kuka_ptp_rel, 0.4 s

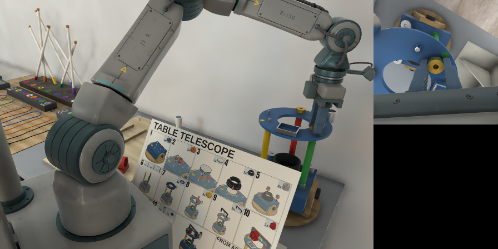R joints -16 43 -58 87 37 72 -3, 578 -186 290, -2 1 -100, -69 -72 1, 23. Torso joints 582. Base. Camera -87 -481 619, 56 69 -45, 78 -63 1

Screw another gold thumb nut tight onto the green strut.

PTP_REL {A1 -3.95, A2 6.06, A3 -10.59, A4 -0.14, A5 8.89, A6 5.46, A7 45.38}
GRIP(13.2)
SET_torso({t1 -1.1})
